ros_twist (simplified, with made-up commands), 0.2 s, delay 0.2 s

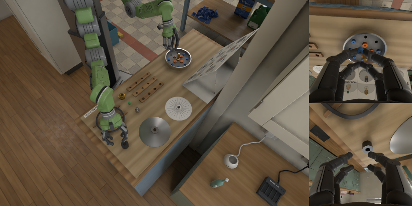R 457 -626 980, 28 -31 -91, 74 67 0, 36, tips 18 -26 146, 18 26 147, -18 26 147, -18 -26 147. L 485 30 987, 32 -12 -94, 32 95 -1, 10, tips 18 12 147, 18 -14 146, -18 -6 145, -18 5 146. Base. Camera 721 -825 1835, -18 46 -87, 92 40 2

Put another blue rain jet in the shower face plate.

right_twist: {linear: {x: 0.000, y: 0.000, z: 0.000}, angular: {x: 0.00, y: 0.00, z: 0.00}}
right_gripper: {position: 0.036}
right_thumb: {thumb_x: 0.000, thumb_y: 0.000, thumb_z: 0.000}
right_index: {index_x: 0.000, index_y: 0.000, index_z: 0.000}
right_middle: {middle_x: 0.000, middle_y: 0.000, middle_z: 0.000}
right_ring: {ring_x: 0.000, ring_y: 0.000, ring_z: 0.000}
left_twist: {linear: {x: 0.000, y: 0.000, z: 0.000}, angular: {x: 0.00, y: 0.00, z: 0.00}}
left_gripper: {position: 0.000}
left_thumb: {thumb_x: 0.000, thumb_y: 0.000, thumb_z: 0.000}
left_index: {index_x: 0.000, index_y: -0.005, index_z: 0.005}
left_middle: {middle_x: 0.000, middle_y: -0.010, middle_z: 0.005}
left_ring: {ring_x: 0.000, ring_y: 0.010, ring_z: 0.005}
cmd_vel: {linear: {x: 0.000, y: 0.000}, angular: {z: 0.00}}
